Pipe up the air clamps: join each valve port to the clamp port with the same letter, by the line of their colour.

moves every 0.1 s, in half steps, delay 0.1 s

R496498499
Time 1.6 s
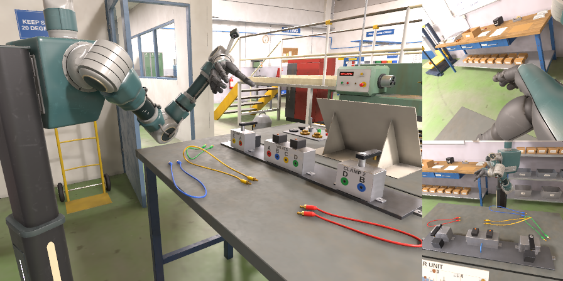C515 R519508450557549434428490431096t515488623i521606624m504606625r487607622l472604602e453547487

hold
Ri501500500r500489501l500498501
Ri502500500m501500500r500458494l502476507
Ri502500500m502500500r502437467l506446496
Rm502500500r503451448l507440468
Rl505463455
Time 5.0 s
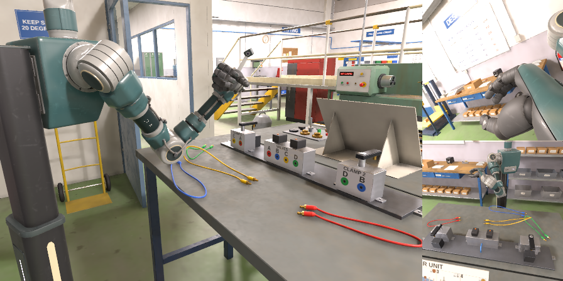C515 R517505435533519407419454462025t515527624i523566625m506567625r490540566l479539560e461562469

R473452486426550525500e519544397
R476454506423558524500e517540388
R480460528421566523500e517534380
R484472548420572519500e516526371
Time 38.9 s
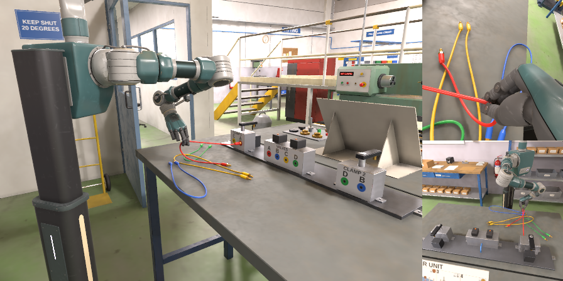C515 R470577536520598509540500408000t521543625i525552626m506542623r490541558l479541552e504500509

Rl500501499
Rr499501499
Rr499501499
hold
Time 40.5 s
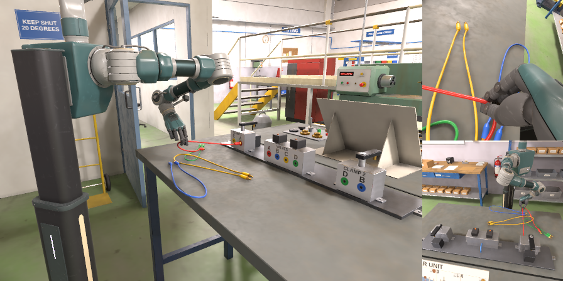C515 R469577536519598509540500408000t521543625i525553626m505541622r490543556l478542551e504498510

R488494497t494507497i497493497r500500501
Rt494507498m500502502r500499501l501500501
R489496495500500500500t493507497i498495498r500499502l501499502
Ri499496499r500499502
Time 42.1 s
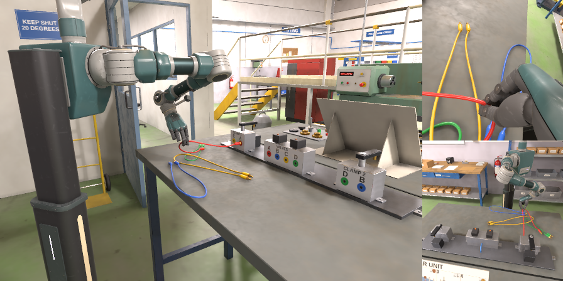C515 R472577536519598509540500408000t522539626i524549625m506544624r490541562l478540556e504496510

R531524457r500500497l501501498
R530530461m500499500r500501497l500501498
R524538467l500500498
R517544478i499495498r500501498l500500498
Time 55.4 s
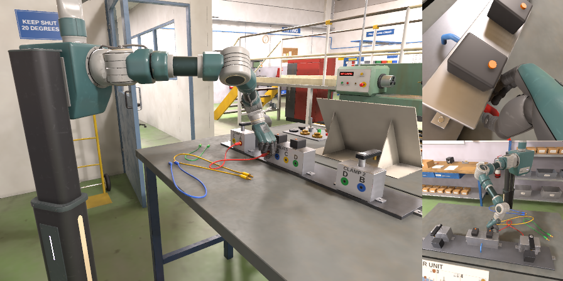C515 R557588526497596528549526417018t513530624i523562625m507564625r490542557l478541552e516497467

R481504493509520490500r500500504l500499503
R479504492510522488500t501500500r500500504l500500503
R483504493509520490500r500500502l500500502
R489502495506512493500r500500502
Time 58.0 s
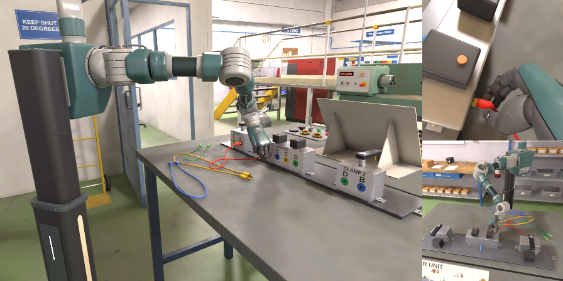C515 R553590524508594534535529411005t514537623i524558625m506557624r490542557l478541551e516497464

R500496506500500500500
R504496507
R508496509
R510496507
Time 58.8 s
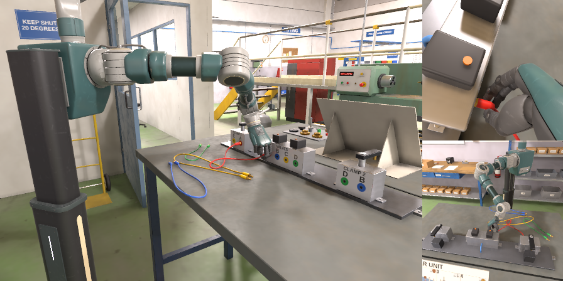C515 R554590525507594532535528411005t513537623i524558625m506557624r490542556l478541551e516498466

R520494518
R520496516
hold
hold
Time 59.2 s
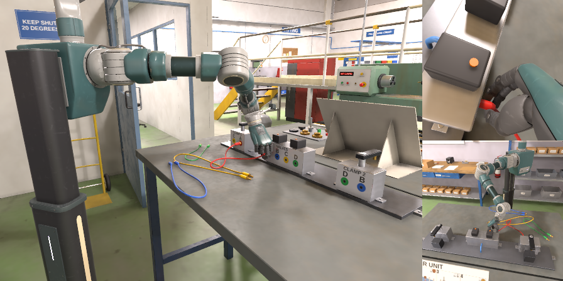C515 R555590526507594533535528411005t512538622i524558625m506557624r490542556l478541551e516498467

hold
hold
R503496505
R496498501
R492498498
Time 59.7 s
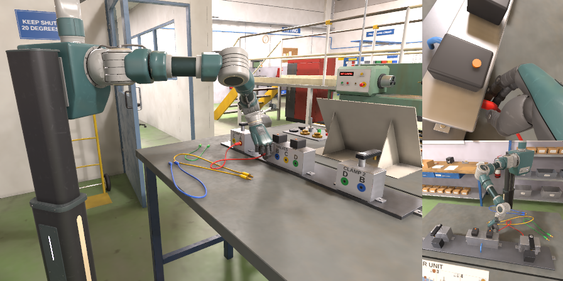C515 R556590526507594533535529411005t511538622i524558625m506558625r490542556l478541551e516498467

R488498497
R488498497
hold
hold
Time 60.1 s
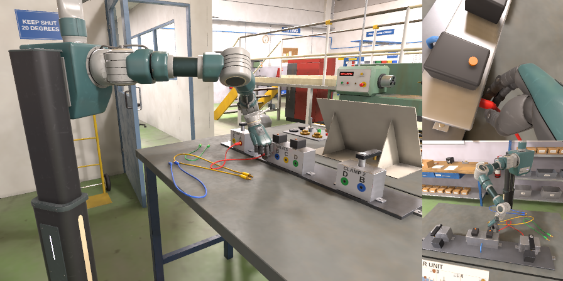C515 R555590526508594534535529411005t513538622i525559625m507557624r490542556l478541551e516498466

R493498496t505523491i497486495m499489495r499501500
R495498496t504510497i498494498m499497498r500499502l500499501
Rt503494501i499504500m500506500r500499505l501498506
R493492496t502489502i500507500m500509501r500498509l501498507
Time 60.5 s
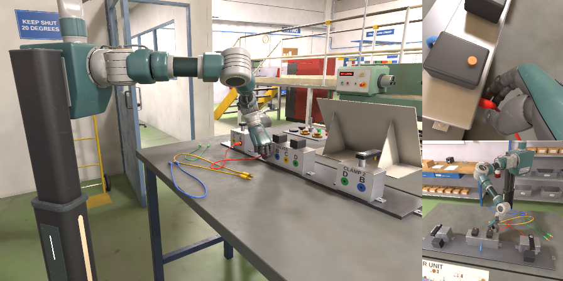C515 R555590526508594534535529411008t514537623i524561626m507559625r490541559l478540553e516498465

R482468489t501488502i499507500m500509501
R470444481501502496500t500492501m499505500l500500503
R447440468502508492500t500498500
R432452460501516488500i500500499l500500501
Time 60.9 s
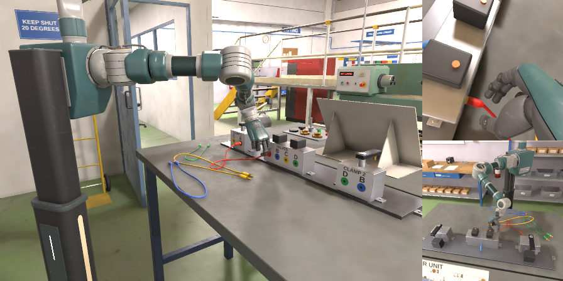C515 R551583523509594534535529411026t515526625i524567626m506567625r490540566l479539559e516496460

R437474465498526487500i500499500
R453492474493534490500
R465504484492538491500m500499500
R469508485491538493500
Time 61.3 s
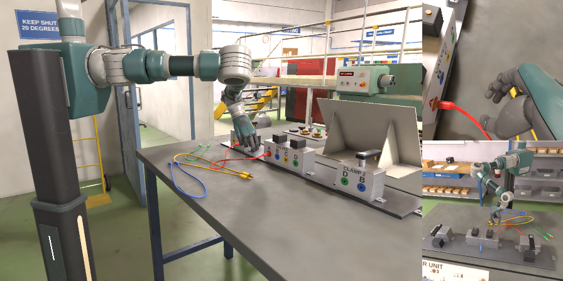C515 R540578517524593528519524405025t515527624i523567626m506567625r490540566l478539559e515496454

R469508483491538495500e505496533
R470506481488538497500e505496535
R469504483488538497500e503498534
R469506483488538497500e502502530
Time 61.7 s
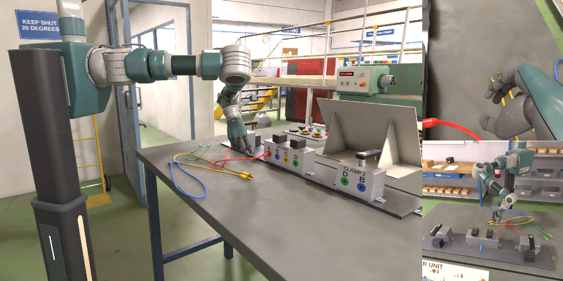C515 R534580513534593511490516402025t515527624i523566626m506566625r490540566l478539559e516496462

R471506484490536497500e502502530
R471506484490536499500
R471506484488538499500
R471506484488538499500
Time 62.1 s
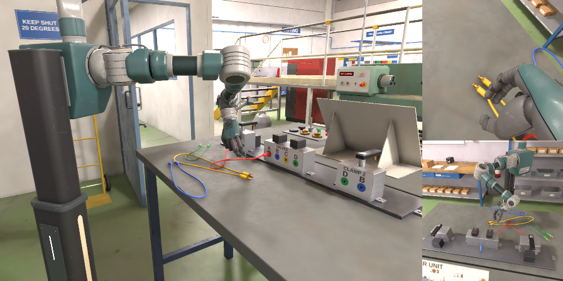C515 R529581510537593497468510406025t515527624i523566626m506566625r490540566l478539559e516496466

R471506484487538501500
R473506484489536501500
R477506485491530502500
R482504489493524502500
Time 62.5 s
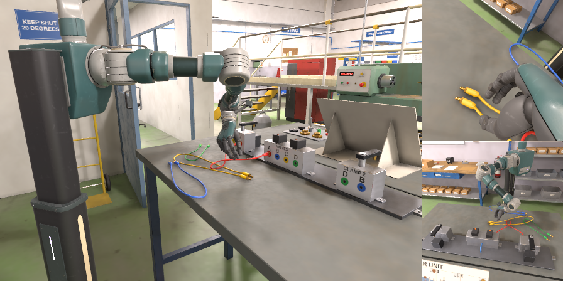C515 R524582505534592478443502418025t515527624i523566626m506566625r490540566l478539559e516498471

R490502493496514501500
hold
R496498499
hold
hold
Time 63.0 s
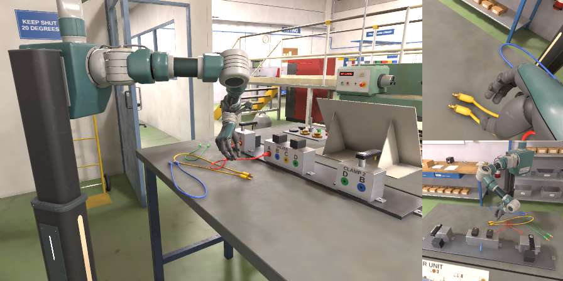C515 R522583505532591474438500422025t515527624i523566626m506566625r490540566l478539559e516498471

hold
hold
R496500499
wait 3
R509508492508500509500t500501500i500499500
R519516485513500518500t500508498i500496499m500498499r500500499l500500499
R525522478518500524500t500502500i500498500m500499501r500500501l501500500
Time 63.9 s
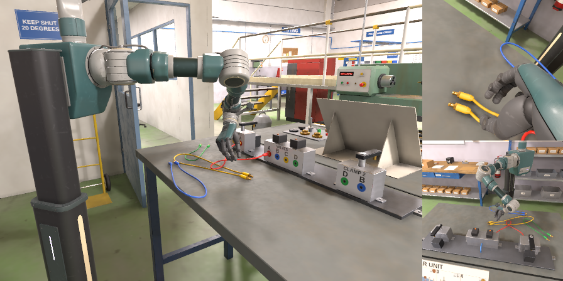C515 R523584504528593478438500422024t515527624i523566626m506566625r490540566l478539559e516498471

R525522478520498524500t500504499i500497499m500498500r500501500
R527524479521498522500t501512497i499493498m500494498r500501498l500500498
R526526480519498522500t500501500i500499500m500499500r500499500l500500501
R524532482517498521500t501506499i500497500m500496499r500500499l500500499
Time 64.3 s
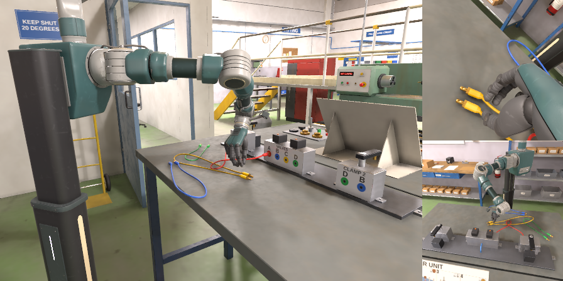C515 R529590500510599493439500421008t516537622i523560624m506562624r490540565l479539558e516500462

R519538483513498518500t499495502i501502501m500500501r500500501l500500501
R512540487509498511500t500499502i500498501m500497501r500500501
R504534493t499500502i500497501
R501520496502500501500t500503500i500496500m500496500
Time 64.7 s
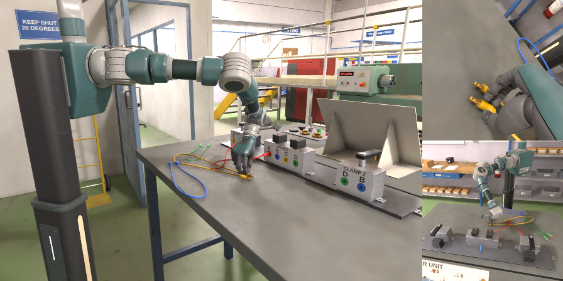C515 R532597498501600500439500421011t515534624i524560626m506560625r490540566l478539559e516501462

Rt500505498i500498499m500499499
Rt502516494i499494497m500495498r500501498l501500498
Rt503525490i498489496m500491496r500500497
R499504498t503527488i498487495m500490495r500500497l501501497
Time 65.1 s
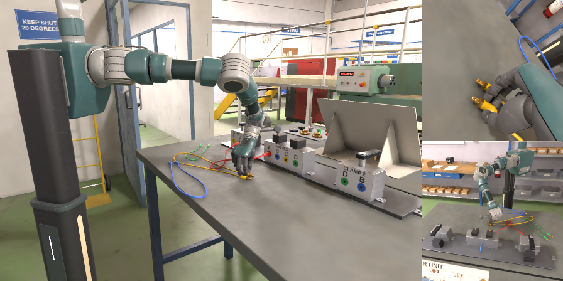C515 R532598498500600500439500421009t515535624i524559625m506559624r490541565l479539558e515502463

Rt503526489m500489495r500500497
Rr500500497l500500498
Rr500500497l500500498
Rr500500497l500500498
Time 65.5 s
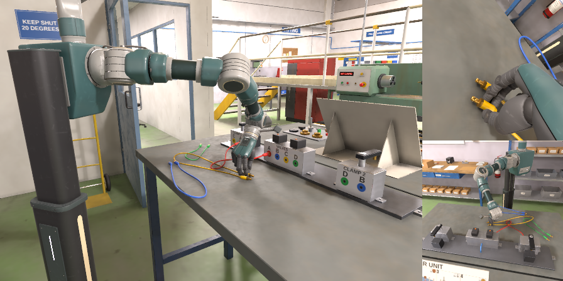C515 R532598498500600500439500421008t515536624i524558625m507559624r490540561l479540555e515502463

hold
R499498498r500501497l500501498
R491474493499498498500
R479448488497498495500
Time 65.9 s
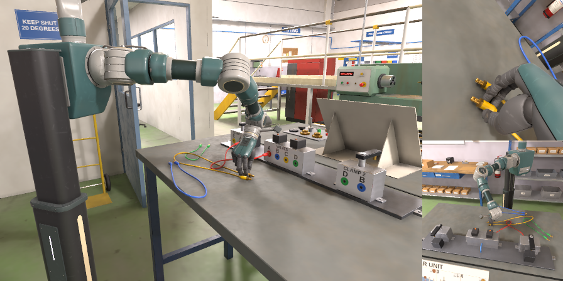C515 R532598497500600500439500421008t515536624i525558625m507559625r490541558l479541553e515502463

R444446472494494490500t503518493i497491497m499492497r499501498l500501498
R410462458490490485500
R393472453488488482500r500501499
R393472461488488482500r500502500
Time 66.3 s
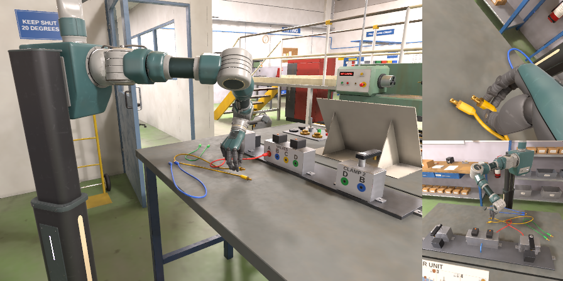C515 R520589491508600495444500417008t516536624i523559625m506559625r490542556l478542551e515499452

R401456489489488487500t502520492i498489496m500492496
R413440521491488489500t502523491i498487495m499491495
R435430554494488492500t502520492i499488496m499492496
R452428574497488495500t502523491i498487495m499491496
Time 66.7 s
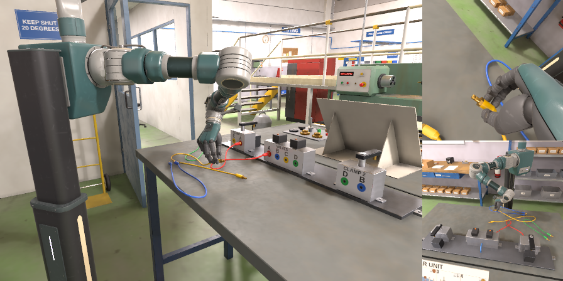C515 R501579491519598490451500413008t516536624i523559625m506559624r490543556l478542551e514498449

R468434591499484498500t502525489i498486494m500490495
R478444598499480498500
R489460605497472497500t502522491i498488495m500491496
R498474610497468495500t501517494i498491497m500493497
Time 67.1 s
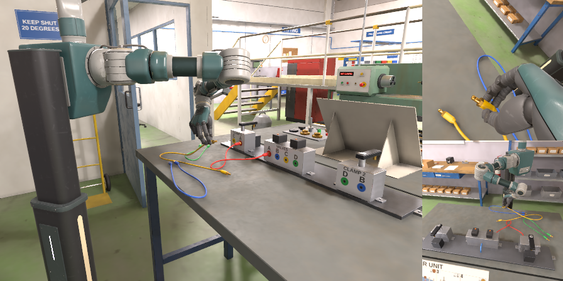C515 R496566510523597491463500407008t516536624i524559625m506559625r490543556l478542551e516497466

R506490610500462494500
R511500609502460494500
R513504601502460494500t502520492i498489496m500492496
R509506594500460494500t502523491i498488496m499491496
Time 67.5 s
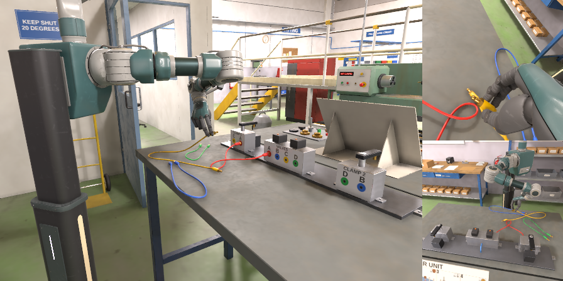C515 R499565536528596498492500400008t515536624i524559625m506559625r490543556l478542551e512497493

R502512580502458492500t503526489i498487495m499489495
R496520565504458493500
R502530552504460493500t502525489
R514538546504460493500
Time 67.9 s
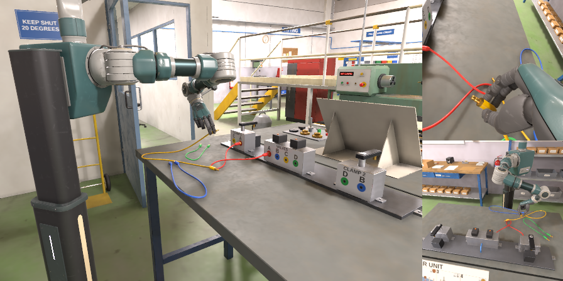C515 R500568550532595506517501402008t516536624i524559625m506559625r490543556l478542551e508498502

R537546552506462493500
R555548561506464493500
R558542558505472495500e481468536
R550532545503478497500
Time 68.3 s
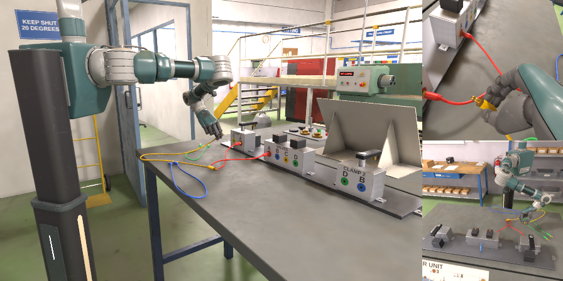C515 R510579563532593518544502410008t515536624i524559625m506559625r490543556l478542551e504498510

R530512527503488497500
hold
Rt502521492i498488496m500491496
Rt502517494i498490497m500493497
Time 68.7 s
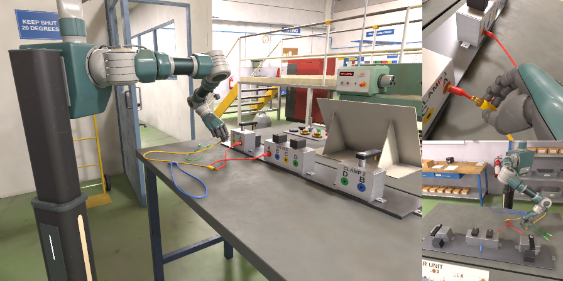C515 R514581567532592520549502413008t515536624i524559625m506559625r490543556l478542551e503496512

hold
hold
B504504499
B513513496
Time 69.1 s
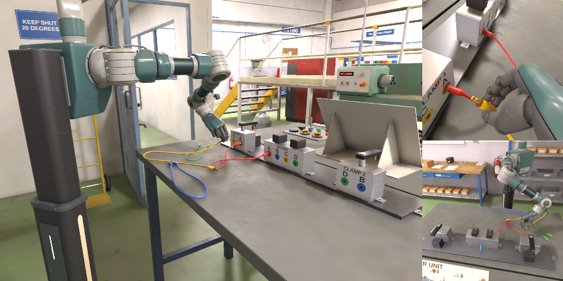C515 R514580567532592521549503413008t515536624i524559626m506559625r490543556l478542551e503496512

B522522492
B524525492
B518519495
hold
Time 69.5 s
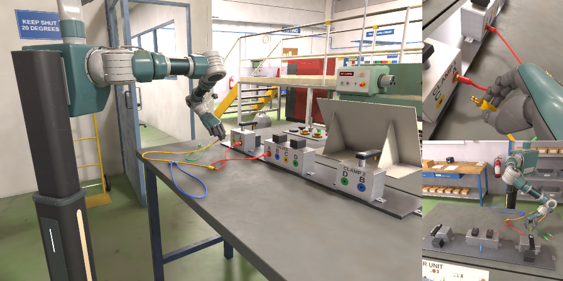C515 R511581576533592520547502412008t515536624i524559626m506559625r490543556l478542551e499496519

hold
hold
hold
hold
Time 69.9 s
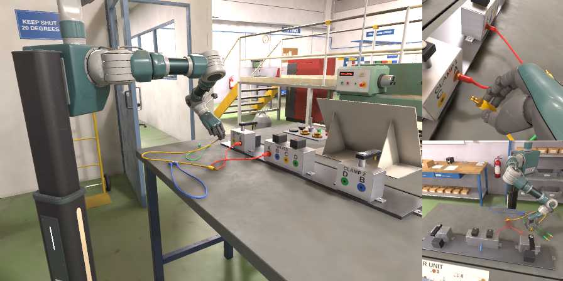C515 R511580574532592520547503412008t515536624i524559626m506559625r490543556l478542551e498496520

hold
hold
hold
hold
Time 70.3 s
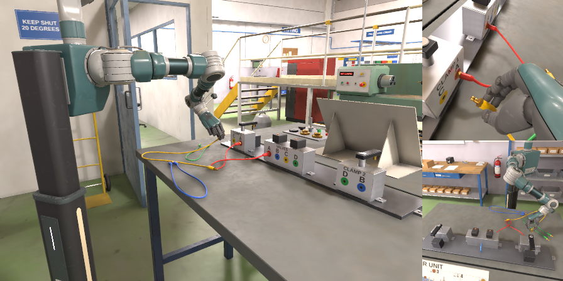C515 R511581576533592520547502412008t515536624i524559626m506559625r490543556l478542551e498496521

hold
hold
hold
R510518507
R525538515
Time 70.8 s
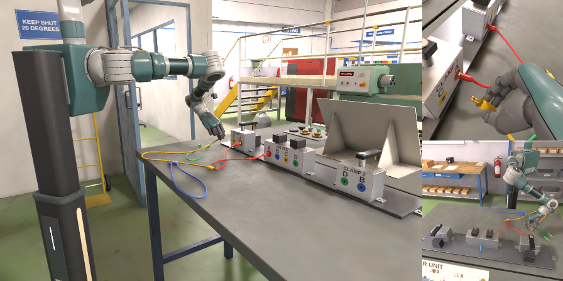C515 R511580576533592520547502412008t515536624i524559626m506559625r490543556l478542551e498496521

R535548522
R537544525t502519493i498490496
R531530521t502522491i498488495m499491496
R525512513t503524490i497487495m499490496
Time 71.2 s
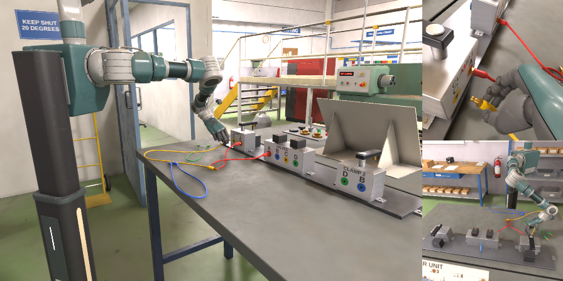C515 R518589580532593519547502412008t515536624i524559626m506559625r490543556l478542551e495502525

R518500509t503522491i498488495m500491496
R513498506t502518493i498491496m500493497
hold
hold
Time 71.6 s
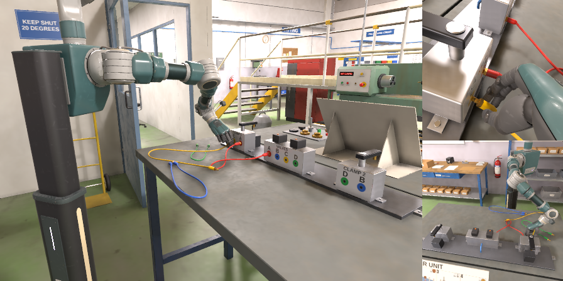C515 R522591583532593520547502412008t515536624i524559625m506559625r490543556l478542551e494504527

hold
hold
R502494501494498513500
R504488501487498525500
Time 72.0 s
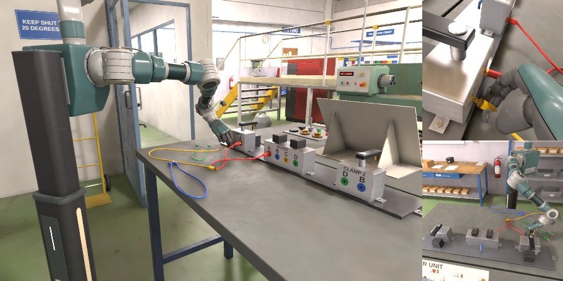C515 R522591583532593520547502412008t515536624i523559625m506559625r490543556l478542551e494504527

R508486502483498531500
R508488502483496531500t503520492i498489496m500491496
R509488505483496531500t504523491i498488496m500490495
R511488505483496531500t505525489i498487495m500488494
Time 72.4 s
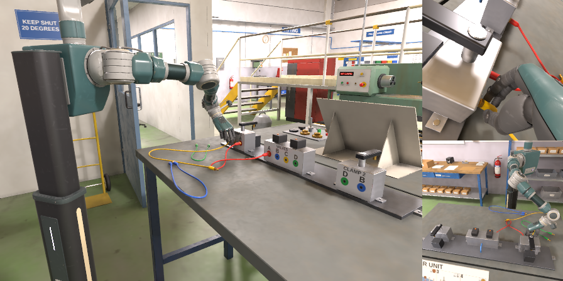C515 R523589583510599509548503412008t514536624i523559625m506560625r490543556l478542551e492505529

R513490506487498525500
R511494505491498518500t504519492i499490496m499491496
R506496502495498511500t501507498i500497499m499497499
R504496501t500499500i500501500m500501500
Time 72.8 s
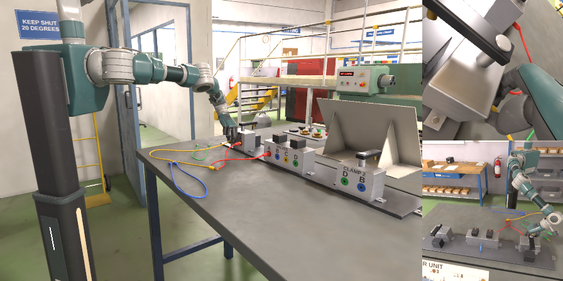C515 R524588584493600500549503413008t514536624i523558625m506559625r490543556l478542551e487508534

Rt500499500i499501500m500501500
Rt501499500i499502500m500502500
Rt501499500i500502500m500502500
Rt501499500
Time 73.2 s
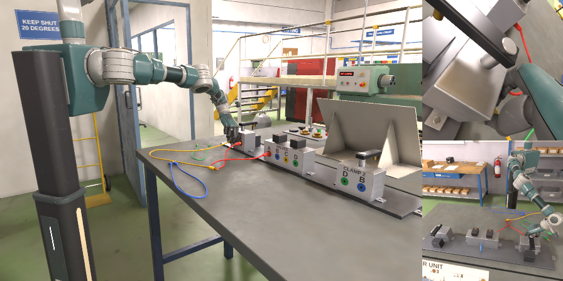C515 R525587584492600500549504413012t513534624i523560625m506561625r490543556l478542551e487508534

Ri501502500
R499498498501500498500t500498500i500503500m500501500
R495498495504504493500t500496500i501505500m500502500r500500503l500499501
R490498491510508486500t501496500i501506500m500502500r500498506l501498505
R484500489517510478500r500496505l500499504
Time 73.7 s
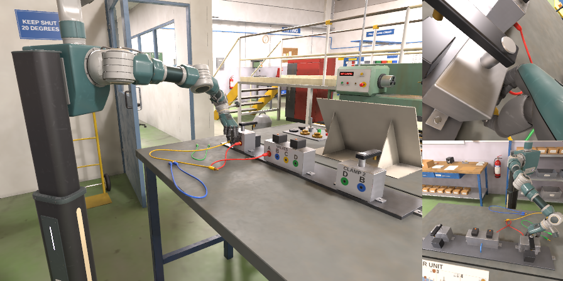C515 R525588584494600501548503412018t514531624i523564625m506564625r490543557l478541551e487508534

R479504488518514472500i500500501m500501500r500498505l501499506
R476504489519516470500r500500502
R478504490518514472500i500498500r500500502l501499504
R485504494511508482500r500500502l500500502
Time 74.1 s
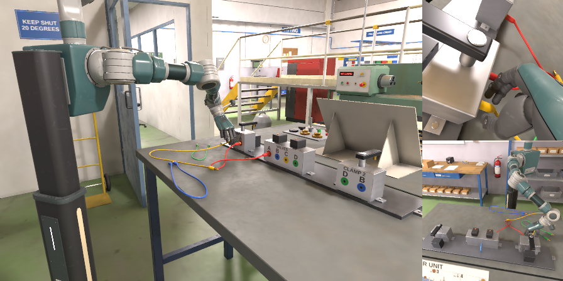C515 R522589582516598514540506409022t515529624i524566626m506565625r490541563l479539558e494503526

R495500496504504493500r500500502l500500501
hold
Rr500500501
Rt500502500i500498500m500497500
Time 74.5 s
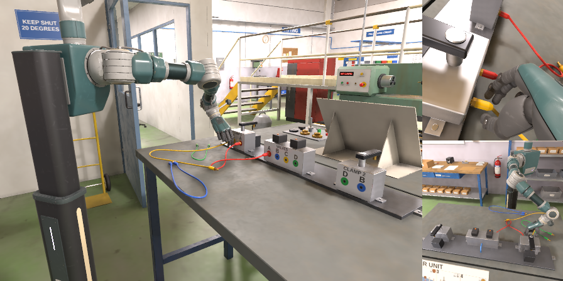C515 R521589582522596517538507408022t515529624i524566625m506565625r490541565l479539559e494503526

R499500498500496500500t501503500m500498500
R501502498501494498500t501510498i499495499m500495498r500500498l500500498
Rt500503500i500496500m500496500r500499500l501500500
Rt500502501i500496501m500496501r500500501l500500501
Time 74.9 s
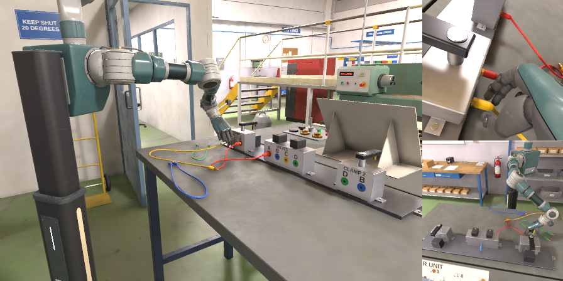C515 R522589582522596517540507409015t515533624i523563625m506562625r490540565l479539559e495503525

R499498498t500496501i500497501m500497501
Ri500495500m500495500
Ri500493500m500494500
Ri500493500m500495500
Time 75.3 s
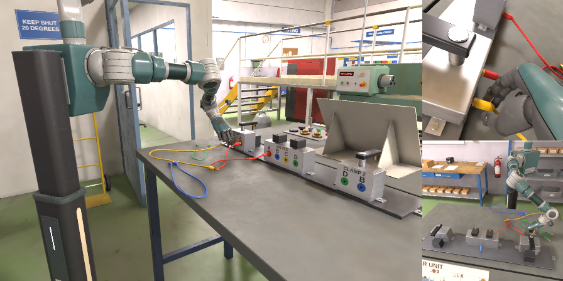C515 R522590582522596517541507409011t515531624i523558626m506557625r490540566l478539560e495503525

Rt500503500i500497499m500499500
Rt501514496i498493496m499496497r500500498l501500498
Rt503525491i497489494m499491494r500500497
Rt503529488i496485493m499488493r500500497l501500497
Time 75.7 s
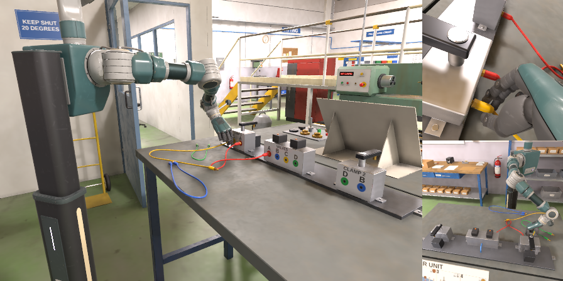C515 R522590582522596517540507409007t515532624i524555626m506553625r490540566l479539559e495503525

R498494499496502505500t503525490i497486494m499490495r500500497
R499494502495504509500t503519494i498488496m500493497r500500497l501500497
R499494502496504507500t503515495r500500497
R498494499t503518493i498486495m500495498r500500497l500500498
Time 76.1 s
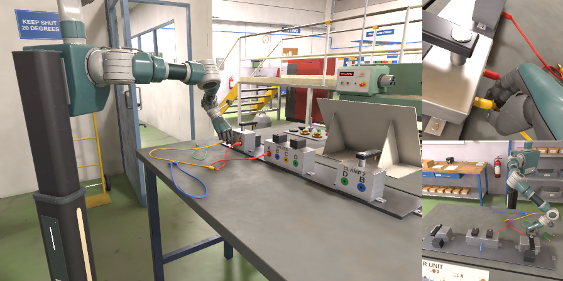C515 R522590582519597515539507408000t514539622i523555625m505548622r490540562l479539556e494504526

Rt504522491i497484494m499492496r500500497l500500498
Rt504525489i496482493m499490495l500500498
Rr500501498l500501498
R498500501t504523490i498483493m500492496
